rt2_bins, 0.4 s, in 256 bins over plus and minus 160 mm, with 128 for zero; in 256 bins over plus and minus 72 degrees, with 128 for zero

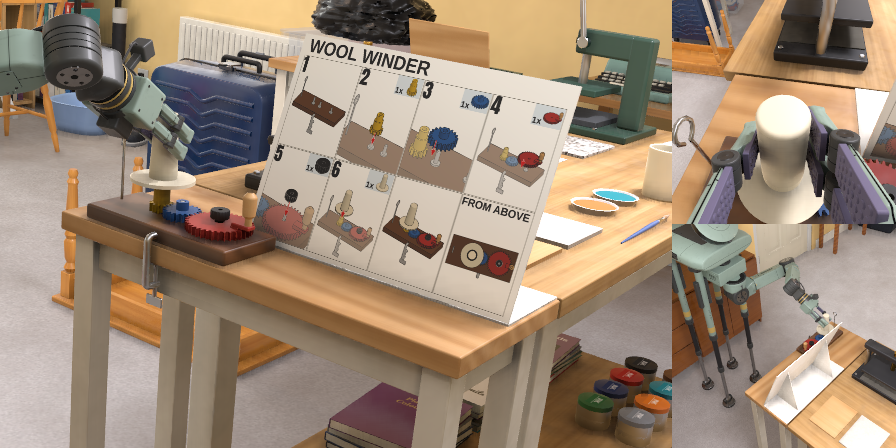R 762 113 131, 83 9 -55, 11 -99 0, 35. Base. Camera -335 -820 467, 82 48 -29, 53 -84 10

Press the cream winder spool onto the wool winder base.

0 128 128 122 128 128 128 254 128 128 128
